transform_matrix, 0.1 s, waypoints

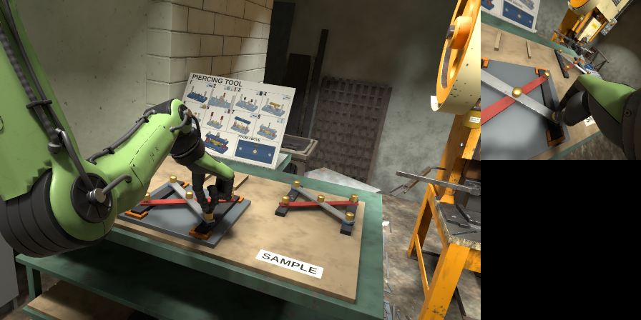R 426 -345 73, 1 -1 -100, 77 -64 1, 0, tips 14 39 124, 17 53 125, 7 43 73, -10 40 65. Base. Camera -205 -603 427, 90 28 -34, 34 -94 10
matrix: 0.637 0.771 0.006 0.426 0.771 -0.637 -0.007 -0.345 -0.002 0.009 -1.000 0.073; gripper: 0.000; thumb: 0.014 0.039 0.124; index: 0.017 0.053 0.125; middle: 0.007 0.043 0.073; ring: -0.010 0.040 0.065
base: 0.000 0.000 0.000

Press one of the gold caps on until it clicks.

matrix: 0.639 0.769 -0.004 0.426 0.769 -0.639 -0.004 -0.350 -0.006 -0.001 -1.000 0.065; thumb: 0.016 0.046 0.122; index: 0.018 0.047 0.124; middle: 0.007 0.043 0.072; ring: -0.010 0.040 0.064
